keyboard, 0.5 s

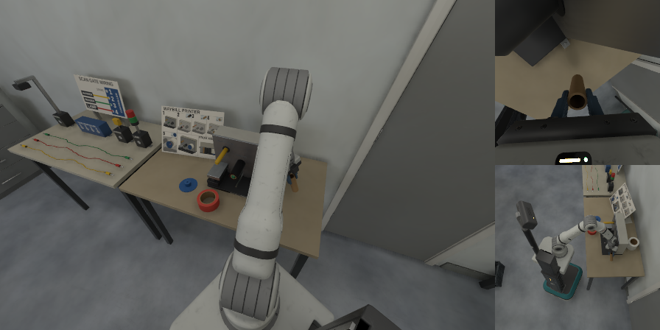R 213 677 604, 34 94 2, 73 -28 62, 31. Base. Head -46 44. Camera 842, 0 70 72, 100 0 0

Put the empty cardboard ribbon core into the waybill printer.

> a109 r6 s40 i1 q8 l12 x3
